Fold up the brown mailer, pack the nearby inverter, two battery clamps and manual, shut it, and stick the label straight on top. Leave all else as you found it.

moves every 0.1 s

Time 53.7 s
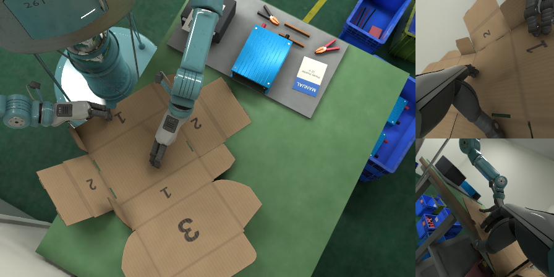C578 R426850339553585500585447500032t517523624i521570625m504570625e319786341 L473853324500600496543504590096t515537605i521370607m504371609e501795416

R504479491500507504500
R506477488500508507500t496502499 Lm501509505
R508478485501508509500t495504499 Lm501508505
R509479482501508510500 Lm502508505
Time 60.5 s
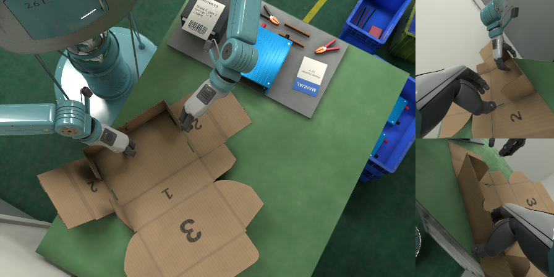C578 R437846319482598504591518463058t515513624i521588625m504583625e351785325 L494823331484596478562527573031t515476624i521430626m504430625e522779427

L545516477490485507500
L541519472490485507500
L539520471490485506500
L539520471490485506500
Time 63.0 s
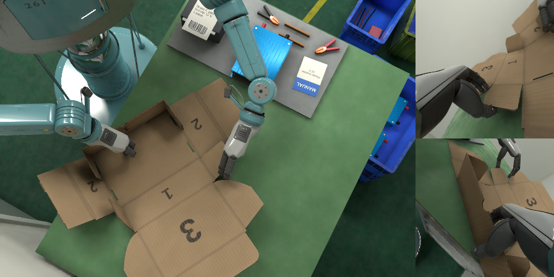C578 R437846319482598504591518463060t516511624i521588625m504584625e351785325 L512839305482586453535550579045t514484624i521424626m504424625e506790406

L477470504499509497500t501498500
L471474500498511496500
L466482494497511496500t501498500
L464489490497511495500t501498500e499498491
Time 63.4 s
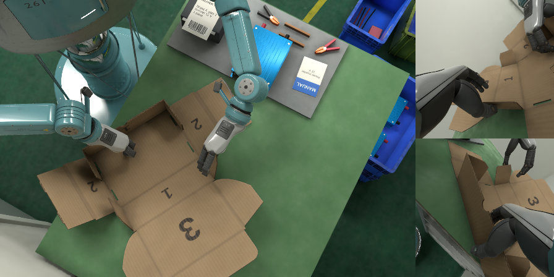C578 R437846319482598504591518463060t516511624i521588625m504584625e351785325 L499830304480586453550550571045t515484624i521424626m504424625e508789410

L464496484500512493500t501497500
L466504480503512490500
L470512478504512489500
L475517479504511489500t501498500
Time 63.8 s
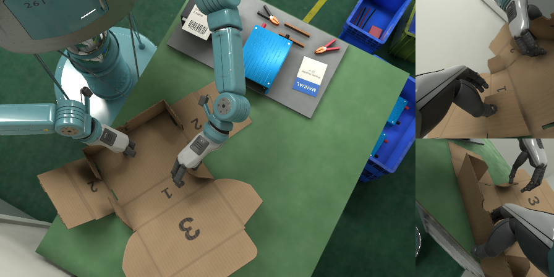C578 R437846319482598504591518463060t516511624i521588625m504584625e351785326 L486832296486590460569538562043t515483624i521424626m504424625e506787399

L482520482503509490500
L489521486502508491500t501498500
L494517490501506494500
L498509495501504495500t501499500
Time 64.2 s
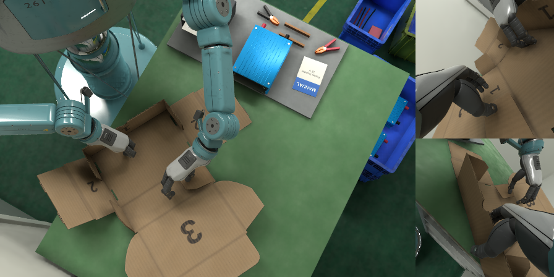C578 R437846319482598504591518463060t516511624i521588625m504584625e351785326 L481840291492593463579528555042t516481625i521424626m504424625e500785388

L504490506502502494500
L508472517503501492500
L512464523503500492500t500501500
L515466523503500492500
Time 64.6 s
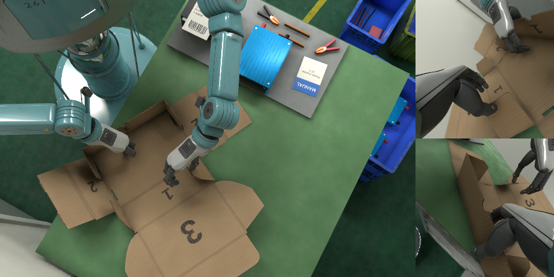C578 R437846319482598504591518463060t516511624i521588625m504584625e351785325 L486828299503594467582517555042t516481624i521424626m504424625e508782394

L524474522503500491500t499502500
L531485518503500491500t499501500
L528507508504500492500
L519526497504501493500
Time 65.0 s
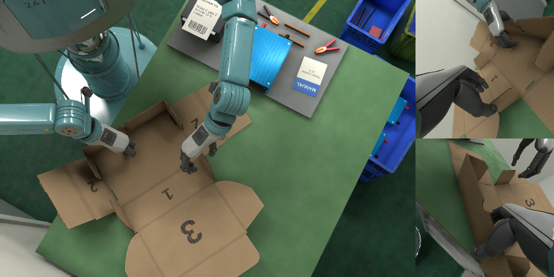C578 R437846319482598504591518463060t516511624i521588625m504584625e351785326 L497826305515595472584503555043t515482624i521424626m504424625e516778400

L510531491502501495500
L505525491
L502514495
L501505498
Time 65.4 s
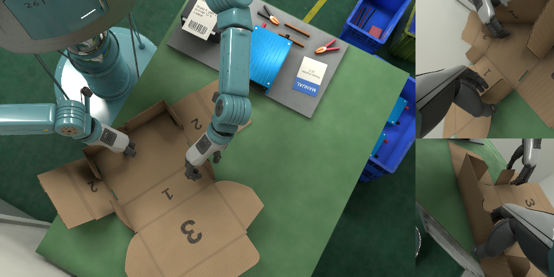C578 R437846319482598504591518463060t516511624i521588625m504584625e351785325 L499834302518594472584500554043t515482624i521424626m504424625e513780396

hold
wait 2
Lt500497500i500504500m500503500
Lt500495500i500506500m500505500
Lt500495500i500507500m500505500
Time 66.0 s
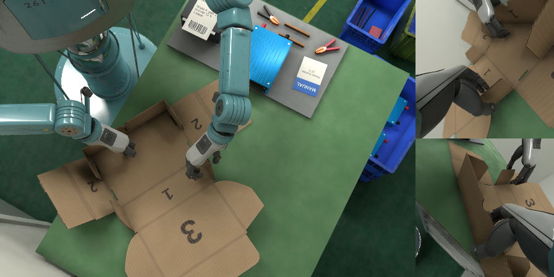C578 R437846319482598504591518463060t516511624i521588625m504584625e351785326 L499834302518594472584500554036t515479624i521429626m504427625e513780396

Lt500495500i500507500m500505500
Lt500496500i500507500m500505500
Lt500496500i500507500m500505500
Lt500495500i500507500m500505500
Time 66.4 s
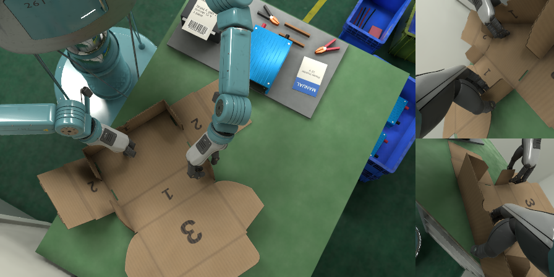C578 R437846319482598504591518463060t516511624i521588625m504584625e351785326 L499834302518594472584500554024t515474625i521437626m504434625e513780396

Lt500495500i500507500m500505500
Lt500495500i500507499m500505500
Lt500495500i500507499m500505500
Lt500495500i500506500m500505500
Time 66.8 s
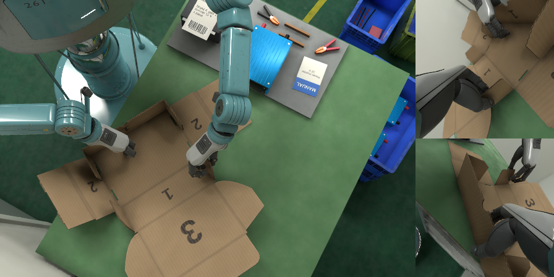C578 R437846319482598504591518463060t516511624i521588625m504584625e351785326 L499834302518594472584500554010t516468625i521446625m504440625e513780396

Lt500495500i500505500m500505500
Lt500495500m500505500
Lt500494500m500505500
Lt500499500m500505500
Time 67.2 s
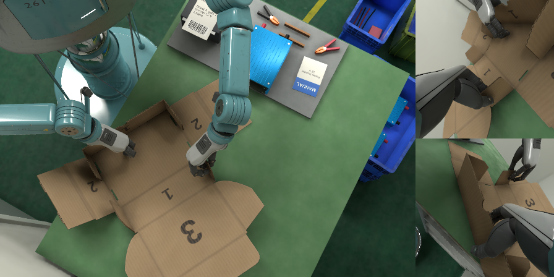C578 R437846319482598504591518463060t516511624i521588625m504584625e351785326 L499834302518594472584500554001t516464625i521448626m504446626e513780396

Lt500496499i500504499m500500499
Lt500493497i500506498m500500499
Lt501489496i499509497m500501499
L499500500499500499500t501489496
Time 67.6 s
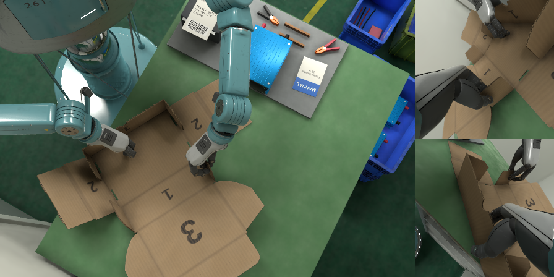C578 R437846319482598504591518463060t516511624i521588625m504584625e351785326 L499834302518594472584500554000t516463624i521449626m504447624e513780396

L496498506494499496500i499509496m500502499
L492496513489499493500i499509496
L489495517487500491500
L488497518486501491500t501489497
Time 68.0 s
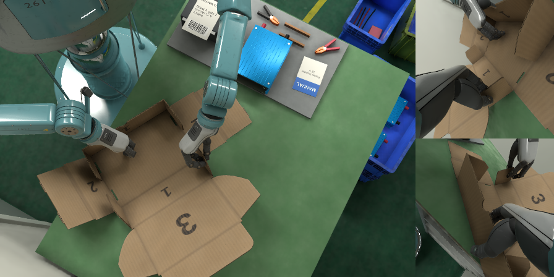C578 R437846319482598504591518463060t516511624i521588625m504584625e351785325 L496832307528586458583500555000t515462624i521449626m504448624e515782407

L488500517486501491500
L488501518486500491500
L487504518486500491500
L487506518486500491500
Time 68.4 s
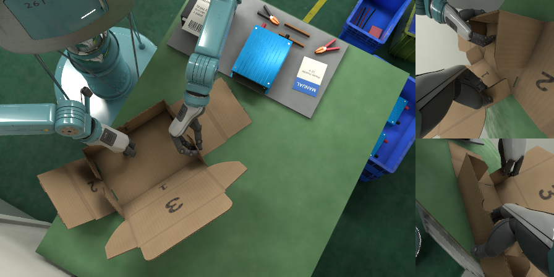C578 R437846319482598504591518463060t516511624i521588625m504584625e351785325 L491832314539570440584500555000t515462625i521449625m504448624e513787421

L488508517486500491500
L489511516486500491500
L489513516486500491500
L490515515487500491500
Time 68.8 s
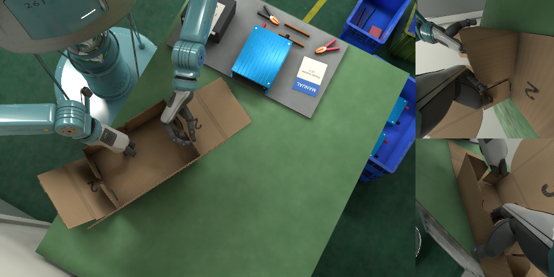C578 R437846319482598504591518463059t516511624i521587625m504584625e351785326 L487836321547550427584501554000t515463625i521449625m504448624e502795435

L494513510489500492500
L497510504491500493500
L499507501
hold
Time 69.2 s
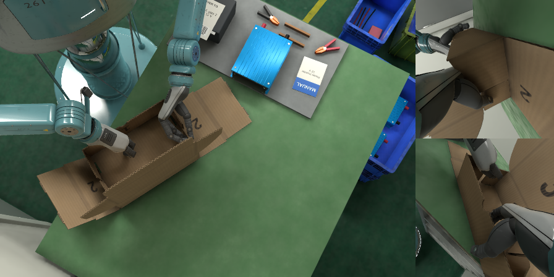C578 R437846319482598504591518463059t516511624i521587625m504584625e351785325 L486837322550539422584501554000t515463625i521449625m504448624e494798440

L500507502500499499500
hold
hold
R492491504 Lt503486495i499511496
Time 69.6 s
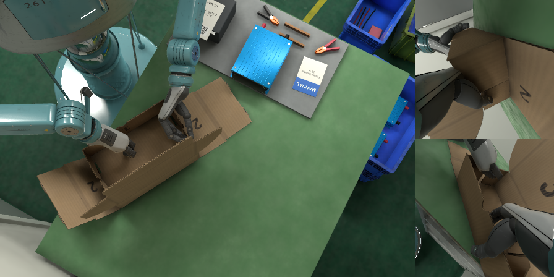C578 R436846319482598504591519463060t516511624i521588625m504584625e351785325 L486837322550539423584501555000t515463625i521449625m504448624e493798440

R489471506t500499500m500501500 L500507501499500498500t504477491i498517493m501505498
R493454504t500497500m500502500 Lt505471487i498521490m501507497
R494451501t500495500m500503500 L501507501t505471486i497521489
R495451499m500503500 Lt504469485i496521489m500507497
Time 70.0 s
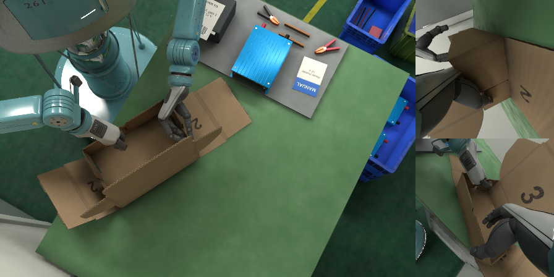C578 R433827321479598504590521463064t515508624i521587626m504586625e348780321 L486837322550539423584500554000t515462624i522450625m505449624e494798440

R495455498500500501500
R497472499 Lt505470486i497522489
hold
hold
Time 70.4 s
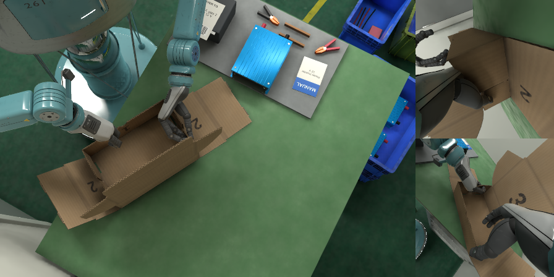C578 R432818320478598504590522463066t515507624i521587626m504587625e348776318 L486837322550539423584500554000t515462624i521450625m504449624e494798440

hold
hold
hold
R500500500
R500500501
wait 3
R488486486499500498500t500506500i500496500m500494500
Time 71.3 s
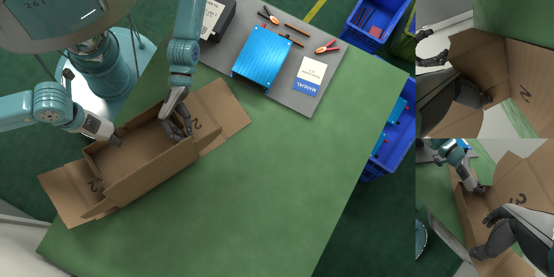C578 R431817320479598504590522463065t515507624i521587626m504587625e349776318 L486837322550539423584500554000t515462624i521450625m504449624e494798440

R476471472498500494500i500490500m500489500
R468469465497499489500t500506500i500490500m500494500
R465477464495499485500t500505500i500496500m500495500
R462490463494499482500i500498500m500497500e433480516
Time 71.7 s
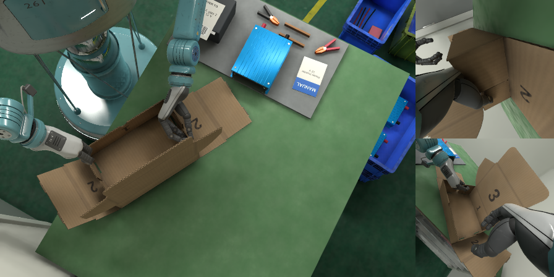C578 R418806305497600498593502463049t516514624i521578626m504578625e329769318 L486837322550539423584500554000t515462624i521450625m504449624e494798440

R460502463494499482500t500504500
R458510463495499482500t500505500i500494499
R460514465495498483500t500501500i500499499
R467512470495499485500i500501500
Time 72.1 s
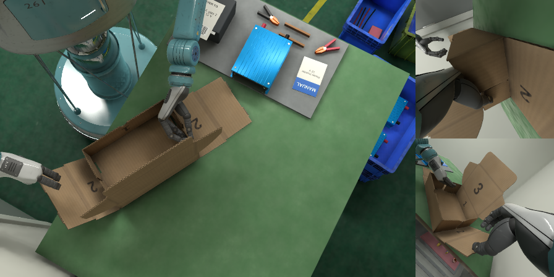C578 R401810289522597491591476466043t516518624i521575625m504576625e304760328 L486837322550539423584500554000t515462624i521450625m504449624e494798440

R474510476496500488500t500499500
R478509479496499490500
R481512480496499491500e494506511
R485520481496500490500e502528516
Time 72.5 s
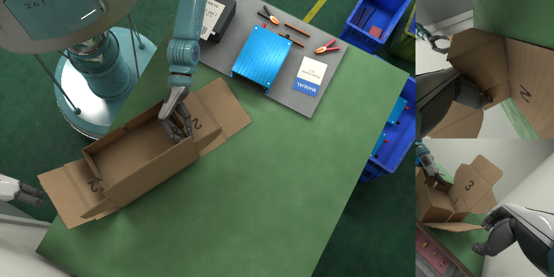C578 R393814280537592486586460468044t516517624i521577625m504576625e299757333 L486837322550539423584500554000t515462624i521450625m504449624e494798440

R489528484496499489500e509543521
R492533485496499488500e519552524
R499543488495499486500e534560526
R508543496495500486500
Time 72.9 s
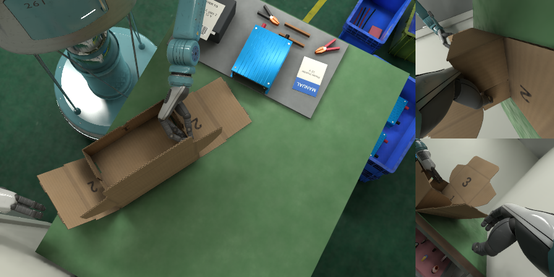C578 R391830274555582482577442472044t516517624i521577625m504576625e307779342 L486837322550539423584500554000t515462624i521450625m504449624e494798440

R519520507496500492500
R525495514498498498500 L501507501t506469486
R527484516499495501500
R527484515500492501500
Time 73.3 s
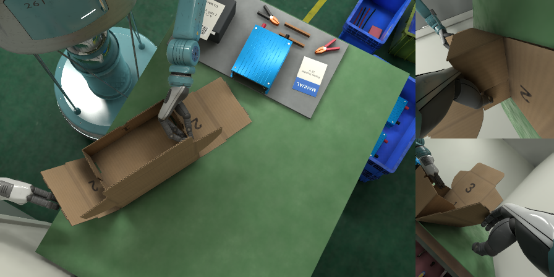C578 R402828280559579482576439477044t516517624i521577625m504576625e313785346 L486837322550539423584500554000t515462625i521450625m504449624e494798440

R527485514499489501500
R525488513498487501500
R522493511497485502500e511496482
R521496509496484503500i500499500e514497481
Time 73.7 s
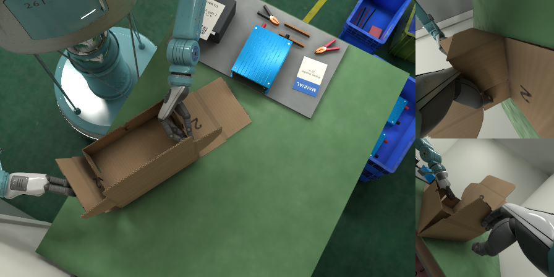C578 R412824286560580491580440495044t516517624i521576625m504576625e316784339 L486837322550539423584500554000t515462625i521450625m504449624e494798440

R521499508495484503500e518498482
R521500508494484503500
R521501508493484503500
R521502508492484503500
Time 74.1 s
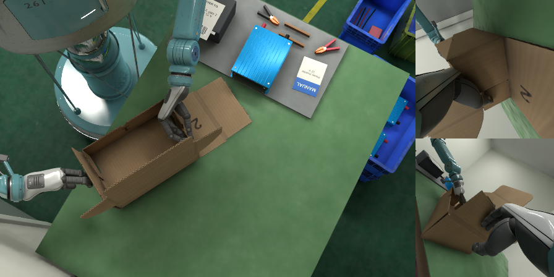C578 R421824290557582498581444520044t516517624i521575625m504576625e325783332 L486837322550539423584500554000t515462625i521450625m504449624e493798440

R521503509490485503500i500501500
R520505509489488503500
R520508511487490502500i501503500
R520510512485493502500i501505500
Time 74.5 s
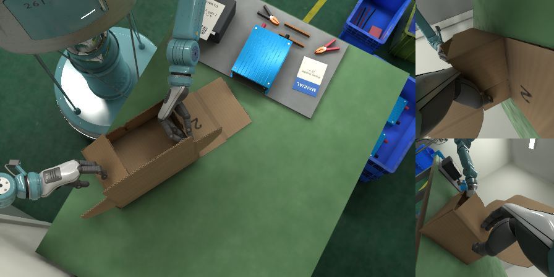C578 R429826293555583492577453543042t516517624i521572624m504576625e332784329 L486837322550539423584500554000t515462625i521450625m504449624e493798440

R518511513484499503500i501507501
R514510511486504503500i501506501
R507506506492503501500
hold
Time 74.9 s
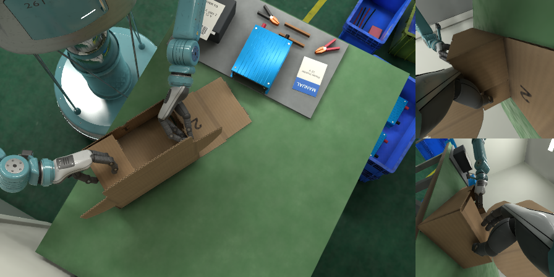C578 R433829296553582478579462548046t515516624i521578625m504576625e332785330 L486837322550539423584500554000t515462625i521450625m504449624e494798440

Rt500501500
hold
R501502500499500501500i500497500m500496500
R501507500496500504500i500495500m500495500
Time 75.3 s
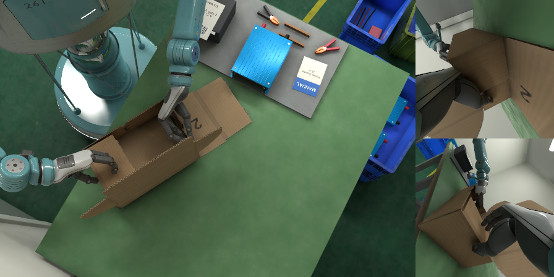C578 R434830296552582476579464549045t515516624i521578625m504574625e332785330 L486837322550539423584500554000t515462625i521450625m504449624e494798440

R501512500493500506500m500495500
R501515500492500507500t500501500i500495500m500495500e501496495
R502515500492500508500i500499500m500495500
R502512500490500510500i500501500m500495500
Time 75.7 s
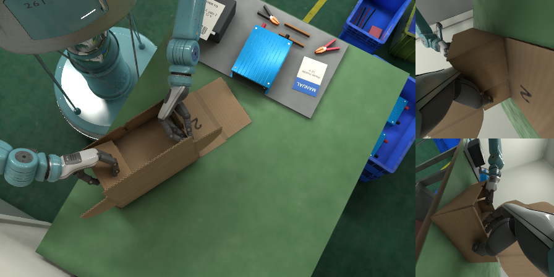C578 R434835296543584466582479553040t515517624i521575626m504568625e333784329 L486837322550539423584500554000t515462625i521450625m504449624e494798440

R501511500489500511500t500502500i500498500m500499500
R500510500489501511500t500507499i500494499m500499499 Lt507469485i497523488
R501509500489501511500
R501508499490500510500t500506499i500495499m500497499
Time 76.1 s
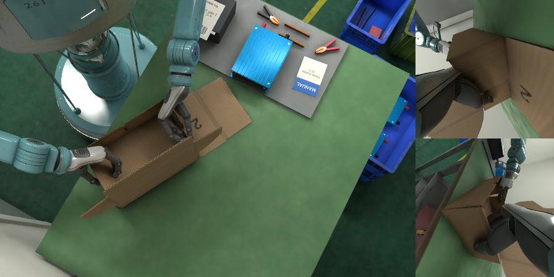C578 R434839296529583452584501554034t515521624i521571625m504567624e334783327 L486837322550539423584500554000t516462625i521450625m504449624e494798440

R501508499492500509500t501506500i500496500
R500508499492500509500t501506500i500496500m500497500
R500506498494500506500t501507499i500495499m500497500
R499504498501499499500t501508499i500494499m500496500
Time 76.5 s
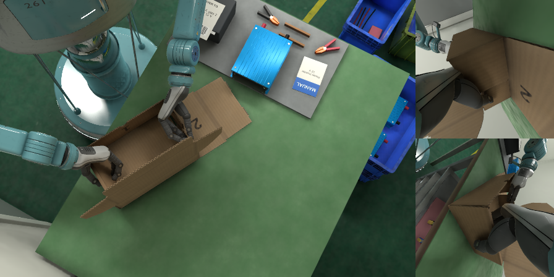C578 R433841295522580445583514553026t515524624i521568624m504563624e337784327 L486837322550539423584500554000t516462625i521450625m504449624e494798440

R499502497506499493500t501509498i500494499
R498501496509499490500t501510498i500494499m500497499
R498500496510500489500t501511498i500494499m500496499
R499500495510500489500t501511498i500494499m501495499
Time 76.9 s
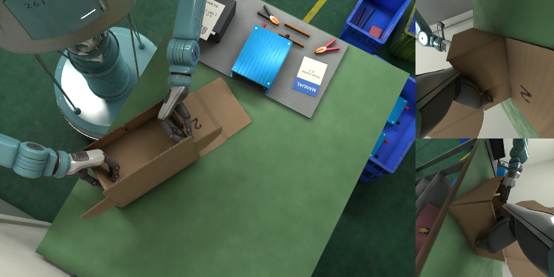C578 R433841294534583456584495555020t515528623i521565624m504562625e335783327 L486837322550539423584500554000t516462625i521450625m504449624e494798440

R498501495509500489500t501511497i500493498m501494498
R498501494509500489500t502513497i499492498m500492497
R498501494509499489500t502513497i499491498m500491497
R499501494509499489500t503513497
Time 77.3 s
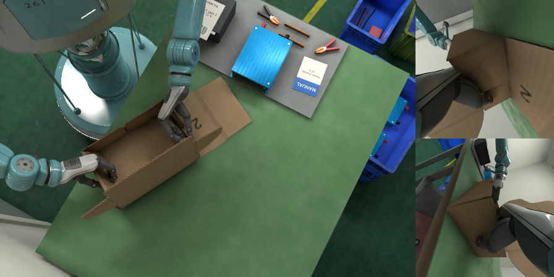C578 R432841293547582467580475554018t514531623i521564625m504563626e334784329 L486837322550539423584500554000t516462625i521450625m504449624e494798440

R499501494506500490500t503513497i500491498m500489496
R499501496498502497500t504514497i500490497m500488495
R500501497491502504500
R500501498488502506500t504515496i499488496m501486494
